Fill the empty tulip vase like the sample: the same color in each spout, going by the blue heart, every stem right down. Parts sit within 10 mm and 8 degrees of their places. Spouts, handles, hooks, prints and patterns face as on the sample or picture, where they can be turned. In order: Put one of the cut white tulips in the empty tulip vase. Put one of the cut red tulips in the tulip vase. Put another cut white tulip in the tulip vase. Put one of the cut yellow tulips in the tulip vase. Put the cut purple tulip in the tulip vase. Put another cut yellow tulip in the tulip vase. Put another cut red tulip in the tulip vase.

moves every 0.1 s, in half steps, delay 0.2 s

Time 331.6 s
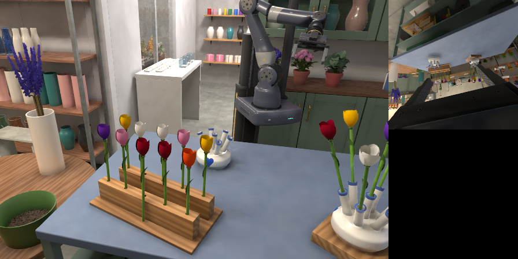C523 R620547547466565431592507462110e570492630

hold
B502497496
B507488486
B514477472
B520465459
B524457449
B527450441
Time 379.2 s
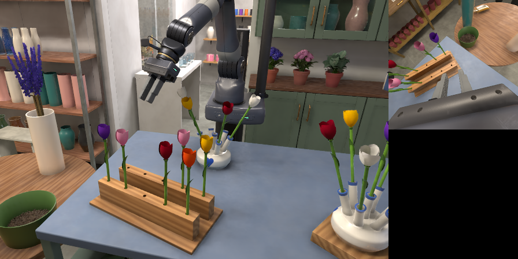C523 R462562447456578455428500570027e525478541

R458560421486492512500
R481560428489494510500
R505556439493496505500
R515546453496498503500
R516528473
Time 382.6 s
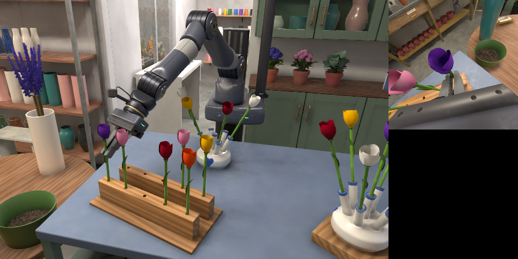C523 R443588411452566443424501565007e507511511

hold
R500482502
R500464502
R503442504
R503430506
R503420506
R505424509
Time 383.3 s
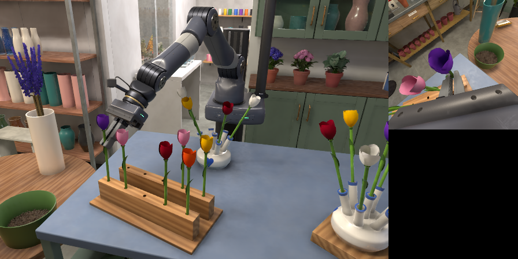C523 R443579412452566443424501565006e508508513

R517434522
R535444535500498500500
R540464541
R524484525
hold
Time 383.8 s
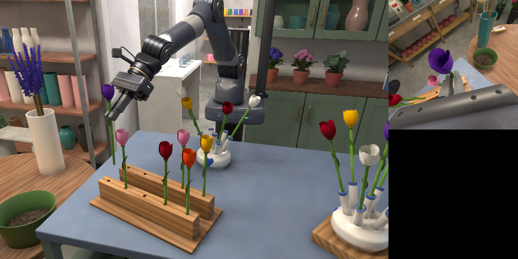C523 R448562417452566442423501564006e513497520

hold
hold
R510494513
R522490525
R543482542500498500500
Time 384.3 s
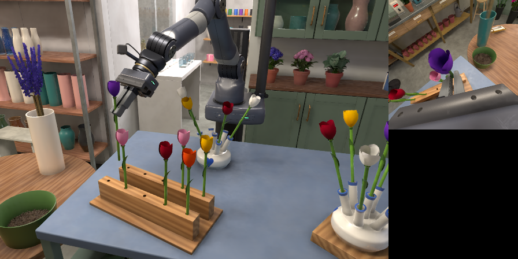C523 R450561419452566442423501564006e515493523

R559478558500496498500
R571476571500496498500
R573478572502496500500
R575480572502496500500
R575484570
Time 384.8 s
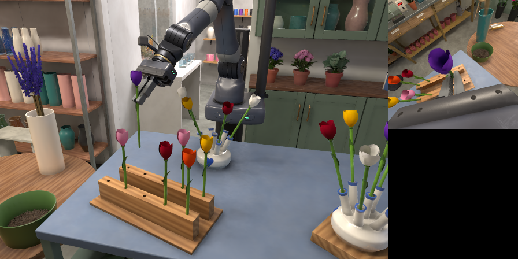C523 R464557433454567441422501562006e523482534

R577486572502496500500
R579490567502494500500
R580496565502494498500
R584500563502494498500
R587506558502494500500
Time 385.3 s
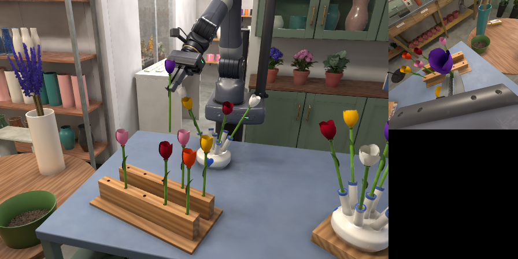C523 R485553452457567440419500559006e535472554

R586510552504494499500
R588512548
R587512540502496498500
R575510530502496498500
R564510523502496500500
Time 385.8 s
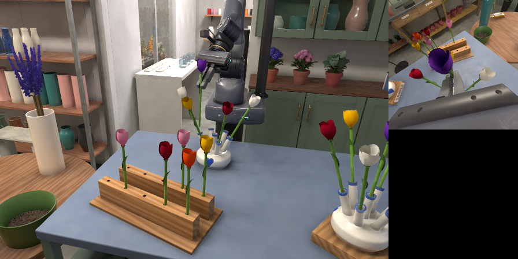C523 R509555467460569439416500555006e543468570

R545506516
R527504508500498500500
R511502504
hold
hold
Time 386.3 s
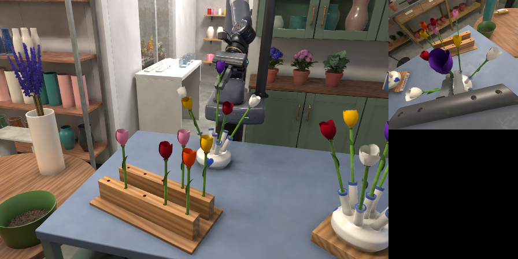C523 R522557472462569439415500552006e544468576

hold
hold
hold
R497500496
hold
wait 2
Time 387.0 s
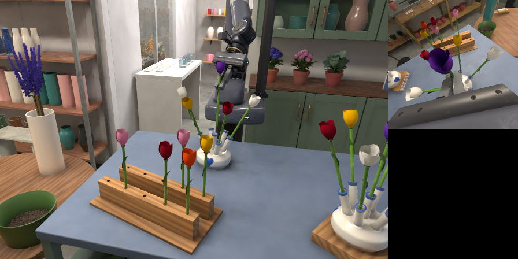C523 R522557471462569439415500552006e544468576

R495506493500500498500
R492514485
R491520483
R492522487
R493524493
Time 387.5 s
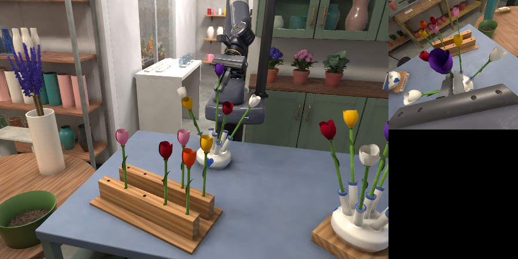C523 R521560469463570439415500552006e544468573

R495524497
R498530500
R500536502
R500542502
R500544500
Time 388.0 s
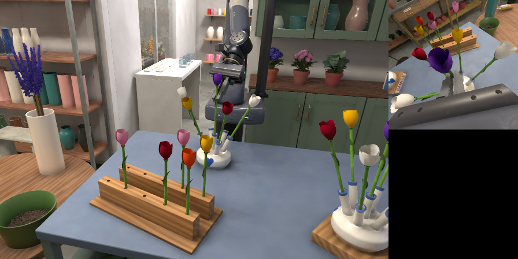C523 R520567468463570439415500552006e544469566

R500540500
R500528500
R500512502
hold
hold
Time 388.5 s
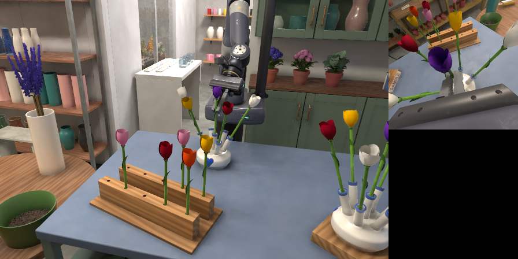C523 R520577467462570439415500553007e544471557

hold
R498502500500500500521
hold
hold
hold
hold
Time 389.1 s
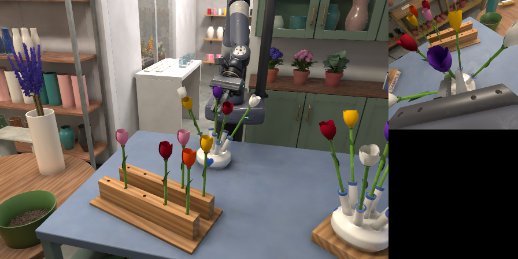C523 R520577468462570439415500552018e544471556

hold
R503494508
R509488519
R521478531
R530466540
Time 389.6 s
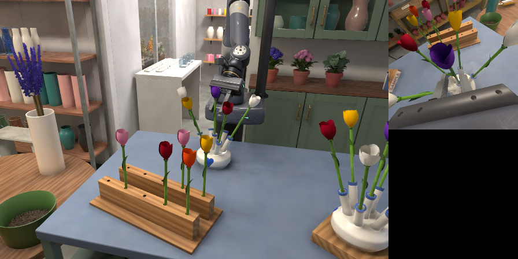C523 R520577468462570439415500552027e544470557

R539452533498502500500
R544438514498506500500
R548430485500512500500
R549426461500516500500
R541436435500518500500
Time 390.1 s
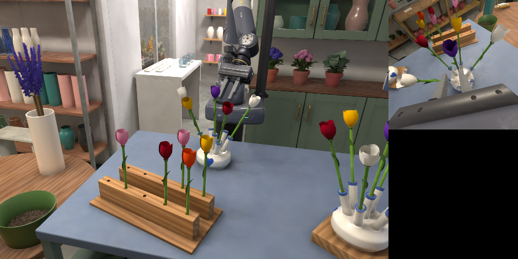C523 R529566475461569439416500554027e545468572

R526454417498520500500
R514472401498522500500
R503488396498522500500
R495502396496520501500
R491514394496518501500
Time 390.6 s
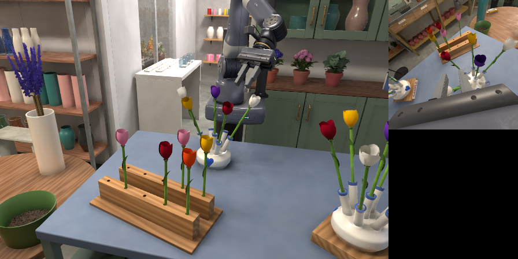C523 R539551457451569447427501568027e549470559

R487526397496516501500
R484536403498514500500
R482542406498512500500
R481550408496512501500
R479554414496510501500
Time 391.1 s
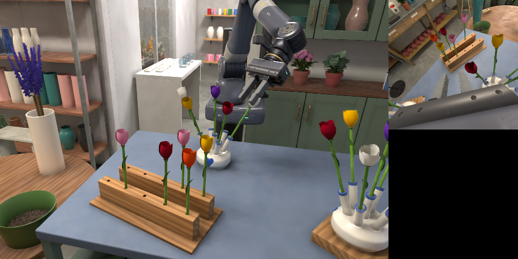C523 R537556429442568455440501580027e555482530

R478560416498510500500
R479558424498508500500
R481552436498506502500
R483538454
R490524473498502500500
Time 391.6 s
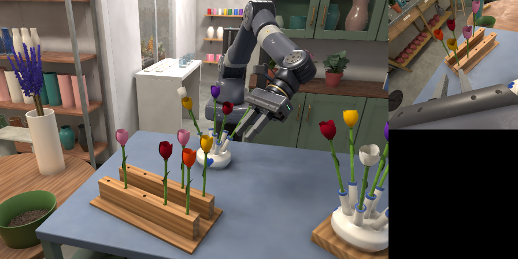C523 R532572404437567461449502586027e556505506

R494510485
hold
hold
R499498504
hold
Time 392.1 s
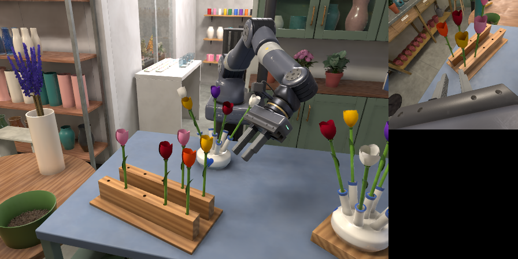C523 R530579396436567462450502587027e556516499

R498498502
hold
hold
R498496502
hold
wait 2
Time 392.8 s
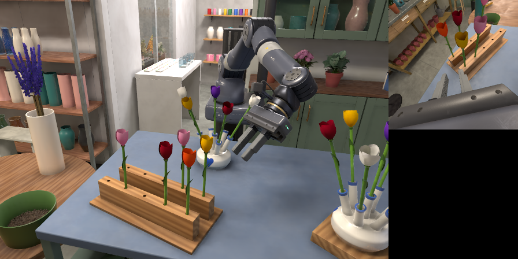C523 R530578397436567462450502587027e556515499

R489502508
R477508511
R460516518
R447522522
R440526517
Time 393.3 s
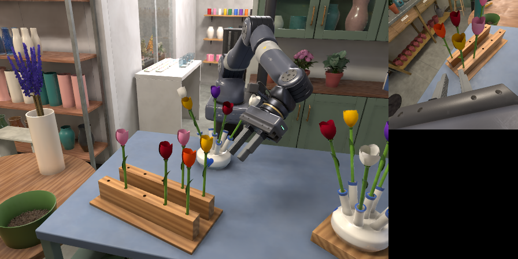C523 R526580398436567462450502587027e555514500

R442526504
R450524493
R460518486
R470510488
R483506492
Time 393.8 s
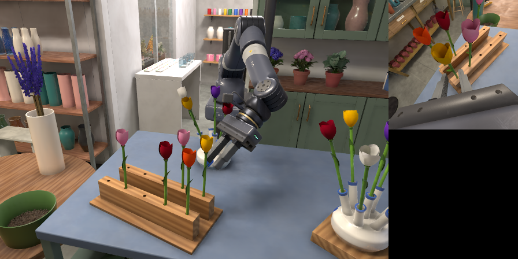C523 R512587399436567462450502587027e548514499

R492502497
hold
R498498502
R500498502500500498480
hold
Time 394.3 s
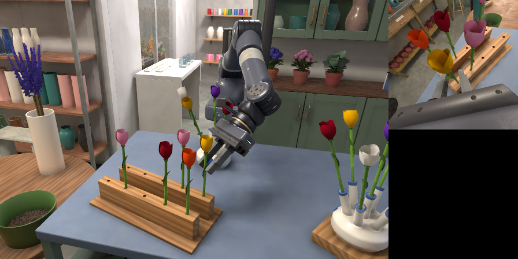C523 R509588397436567462450502587027e546517498

hold
hold
hold
hold
hold
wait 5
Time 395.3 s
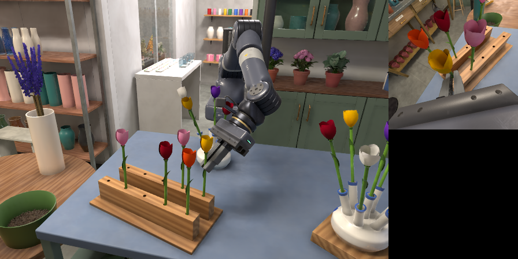C523 R509588397437567462450503587006e545517498

R501484504
R501466504
R501444506
R499428506
R499420506
R501422508498500502500
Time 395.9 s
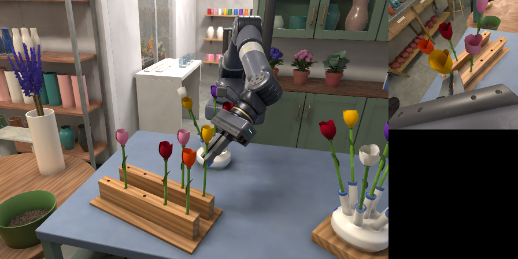C523 R509580397437567462450503587006e546514499

R507418519
R511416535497498505500
R516416552495496509500
R522418566494494511500
R524420569494494511500
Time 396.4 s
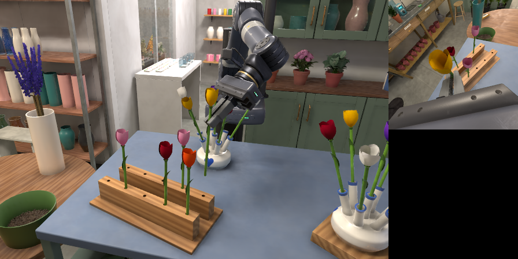C523 R511558403435564459449503586006e546503507

R525420573494496511500
R527422575494496511500
R525426575494494511500
R527428577494494511500
R530430581494496511500
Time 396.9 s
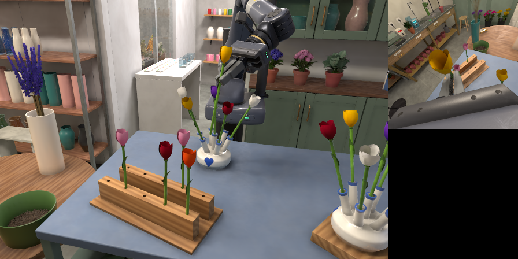C523 R518537422431554452444503583006e550483528

R532440582493496509500
R533450586493496509500
R535474590495498509500
R538502592497498507500
R539530589497498507500
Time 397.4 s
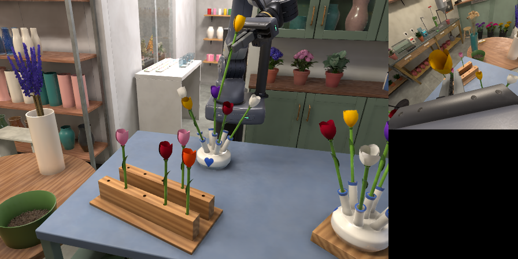C523 R527521444429544445440503580006e550472553

R537548586497498505500
R534562578498498502500
R531570574500500502500
R530574570500500502500
R530580568
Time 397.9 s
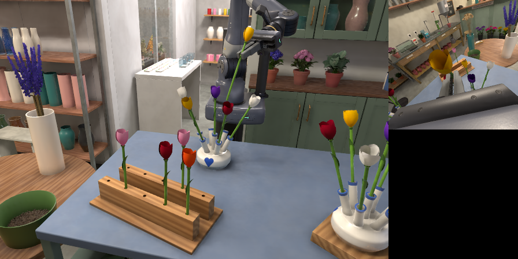C523 R537532467428539442438502578006e549469568

R528580565500500500500
R527578561500500500500
R522570557500500500500
R519558548500500500500
R513540532
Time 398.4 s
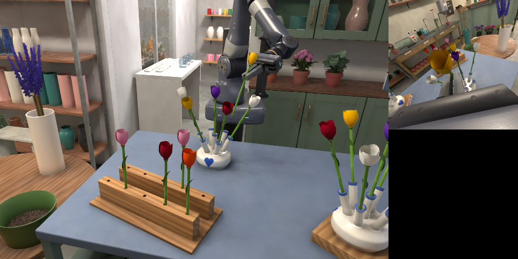C523 R545553485428538442437501578006e553469566

R507524519500500500500
R501512508
R498502502
hold
hold
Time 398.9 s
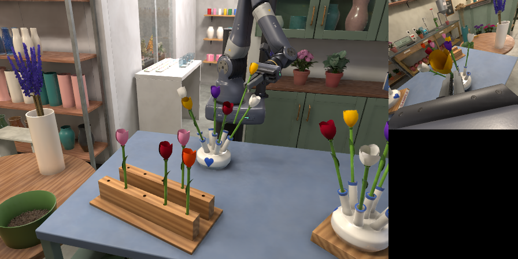C523 R548561492428537441437501578006e558470563

hold
hold
R498500498
R498502498
hold
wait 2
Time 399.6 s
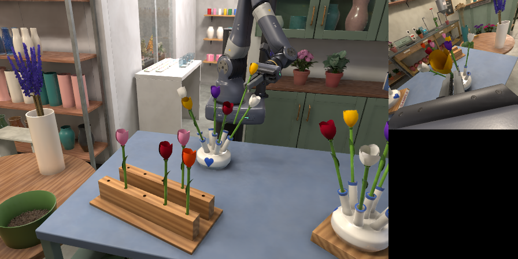C523 R548561491428537441437501578006e558470562

R489502496
R480508489
R474512486
R472512486502500500500
R476514487
R480516489
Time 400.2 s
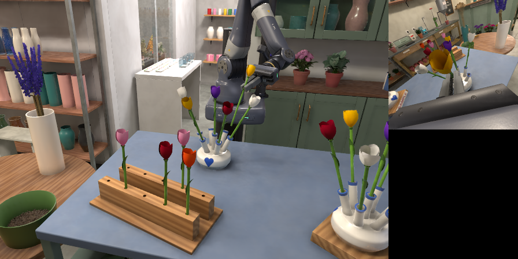C523 R544563489428537442437501578006e558471560

R485520492
R487524492
R489528492
R489532492
R487538492
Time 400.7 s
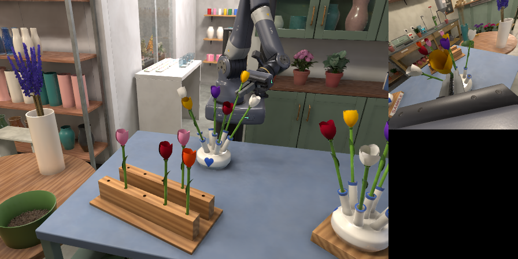C523 R539568486428538442437501578006e560472555

R487542492
R489536492
R491524495
R494512499
hold
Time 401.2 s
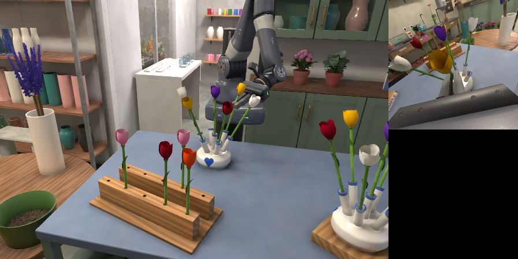C523 R537578483428538442438501578006e564477544

hold
hold
R498500500500500500500
hold
hold
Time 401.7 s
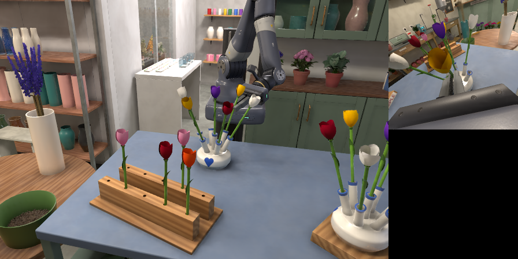C523 R536579483428537442438501578006e565478542

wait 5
R498500500500500500521
hold
hold
hold
hold
R505498507
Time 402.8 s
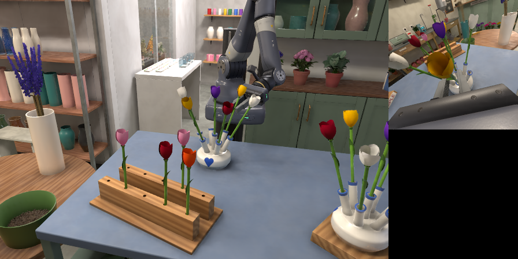C523 R536580483428537442437501578026e565478542

R514498516
R526494523
R530488526
R517470518
R494452501500500500524
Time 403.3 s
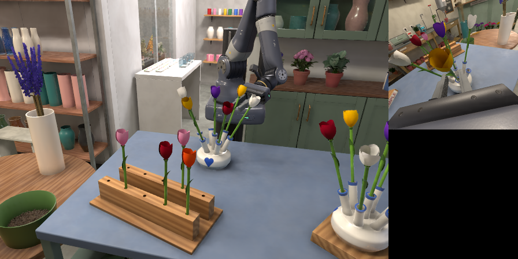C523 R539579486428537442437501578027e567478544

R473434484
R459422472502500498500
R454416462
R451416457502498500500
R452422450504496499500
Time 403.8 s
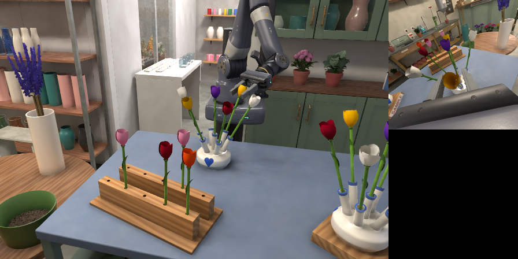C523 R537565484428538442437501578047e557471557

R451428442504494497500
R452436432506492497500
R453446426508490497500
R456458418509488495500
R459472413511488494500
